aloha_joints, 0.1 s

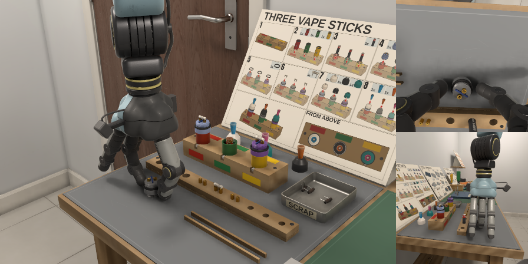R joints -5 36 26 129 -41 23 -32, 500 230 27, 0 1 -100, -12 99 1, 45, tips 0 -35 176, 30 113 167, 0 33 178, -30 112 167. Torso joints 499. Camera 145 -393 448, 54 73 -42, 79 -61 -3
[-0.093, 0.636, 0.446, 2.243, -0.709, 0.394, -0.558, 0.29, 0.000, -0.035, 0.176, 0.030, 0.113, 0.167, 0.000, 0.033, 0.178, -0.030, 0.112, 0.167, 0.499]

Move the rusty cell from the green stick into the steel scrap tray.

[-0.060, 0.607, 0.486, 2.245, -0.678, 0.428, -0.587, 0.31, 0.000, -0.037, 0.176, 0.030, 0.124, 0.158, 0.000, 0.034, 0.178, -0.030, 0.124, 0.158, 0.499]
